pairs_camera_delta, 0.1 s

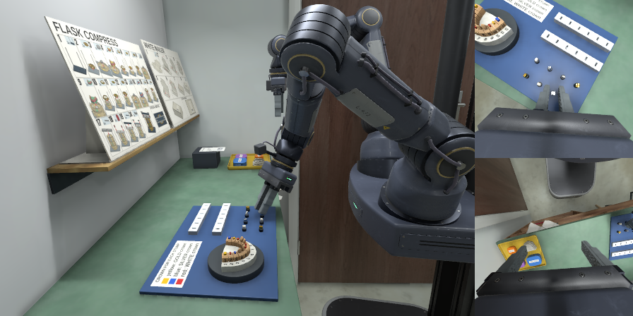R 155 -172 990, 5 96 27, -23 27 -93, 110. L 65 136 731, -42 90 7, -35 -23 91, 17. Camera 368, -5 -96 -27

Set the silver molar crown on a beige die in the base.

R: position x=+0 y=+0 z=+0 | L: position x=+0 y=+5 z=+1 rotation rx=-0.1 ry=-0.5 rz=-0.2
